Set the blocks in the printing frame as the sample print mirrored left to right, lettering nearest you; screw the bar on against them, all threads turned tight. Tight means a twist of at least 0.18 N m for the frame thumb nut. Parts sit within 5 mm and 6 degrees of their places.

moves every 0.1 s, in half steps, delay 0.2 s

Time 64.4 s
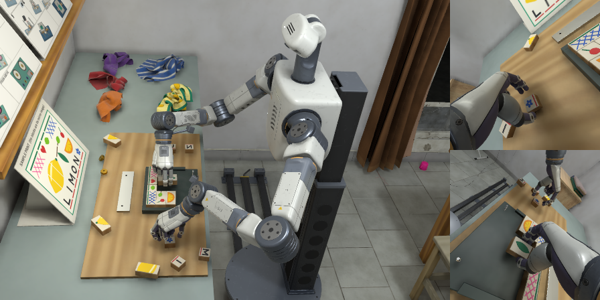C538 R467795580500600500511500401031t515525624i524570626m506571625r490543556l478542551e515768659 L475796511500600500599500516052t515487625i524420625m507420625r490460566l479461559e551728451

R498514502t501513497
R498506500t501516496i499493499m500493498
R498502500
Rt501517496i500492499m500492498
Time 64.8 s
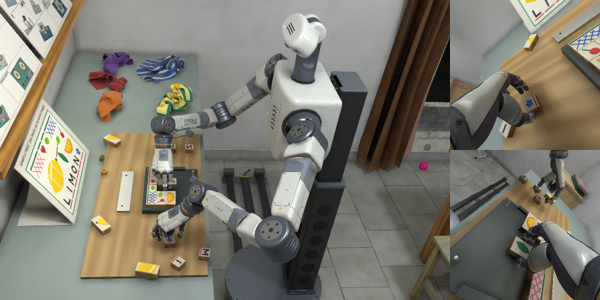C538 R466799579500600500511500401031t515525624i524570625m506570625r490543556l478542551e517769658 L475796511500600500599500516052t515487625i524420625m507420625r490460566l479461559e551728451

Rt501516496
hold
Rt500513497i499493499m499493498
Rt500511498i499495499m499494498
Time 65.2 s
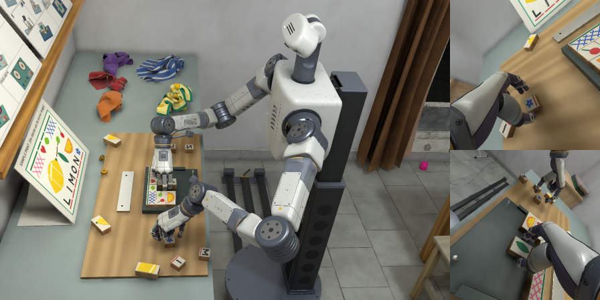C538 R466799579500600500511500401031t516525624i524570626m506571625r490543556l478542551e516769658 L475796511500600500599500516052t515487625i524420625m507420625r490460566l479461559e551728451

R500502500t500508498i499496499m500496498 L500502500t500494500i500506500m500506500
Rt500503500i500499500m500499500 L502508500t500496500i500502500m500502500
R502500502498502500500t500499500i501501500m501501500 L502516500t501484497i499508499m499507498r500499498l500500499
R501494506488504499500t500497500i501503500m500503500 L502522500t500496500i500506500m500505500r500499500l500500501
R501490510476504498500t501496500i500505500m500505500 L502520500t500497500i500505500l500500501
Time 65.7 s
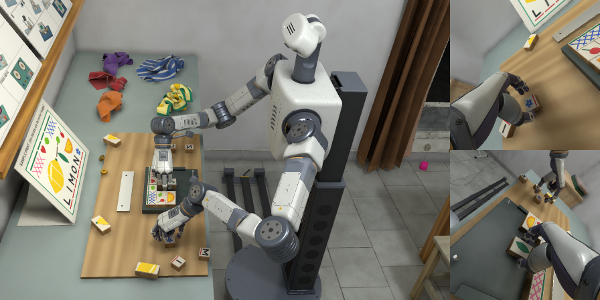C538 R466799579500600500511500401032t515524624i524571626m506571625r490543556l478542551e517769658 L475797511500600500599500516045t515483625i524423626m507423625r490460566l479461559e551729451

R499482514458502496500t500492500i499507500m500508500r500498503l501498503 L500512502t500505501i500504500m500503501r500500501l500500501
R499478512448500495500t500494500i499505500m500504500r500497504l500499503 Lt500496499m500502499
R500484496462500497500r500498506l500499504 Lt502480495i499509498m499508497r500500498l500500498
R500494476482500498500l500499502 Lt503466489i498515496m499514495r500500497l501500497
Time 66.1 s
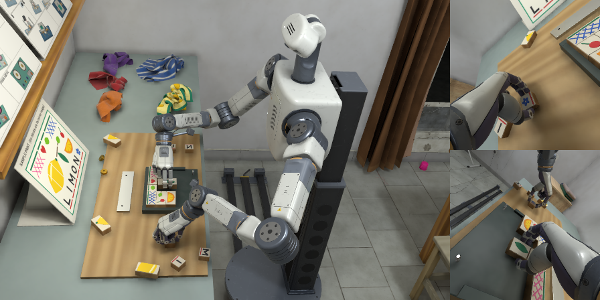C538 R466797580501598483509483402042t515520625i524576626m506576625r490543557l478542552e521772662 L476801511500600500599500516035t515478624i524429625m506428625r490459566l479461560e551730452

R502498458l501497504 Lt504466487i498518494m499516494
R500500454r500500502l501498503 Lt503467488i498519494m500517494r500500497l501499497
R501500460r500500502l501499504 Lt503471490i499518495m500516495r500500497
R500500472r500500502l500500502 L500500500t502474492i499516496m500514496l501500498
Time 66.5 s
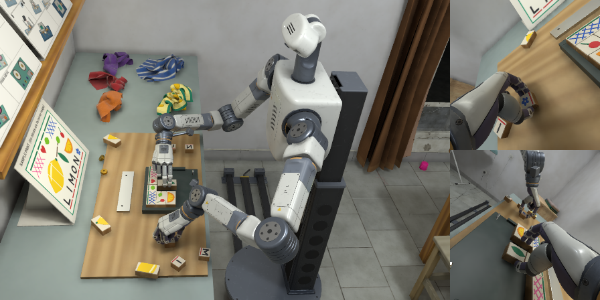C538 R467795576503594466508466406048t515516625i524578626m506578625r490540562l478540556e525774660 L476801511500600500599500516029t515474624i523430625m506430624r490459564l479461557e551730452

R501500484r500500502 Lt502478493i499512497m500510497r500500497l500500498
Lt501484496i499508498m500507498l500500498
Rr500500501 Lt500489498i499506499m500505499r500499497l500500498
Rl501501500 Lt500492498i499504499m499504499r500499497l500499498
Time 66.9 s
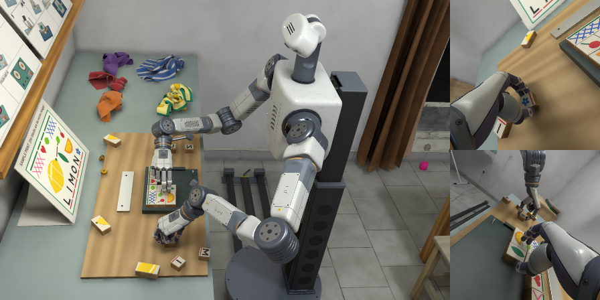C538 R467795570503594466508466406048t515515625i524578626m506578625r490540565l478538559e523774656 L476801511500600500599500516030t515475624i524431625m507430625r490460561l479460555e551730452

R500498500t500499500i500501500m500502500 L500496500t500494499i499503499m499502499l500499498
R504488504 L500478500r500499499
R509476507 L500456500t501491498i500505499m500504498r499498499
R509468515506500501500t500499500 L501440506500506500500t501485497i499508499m500507498
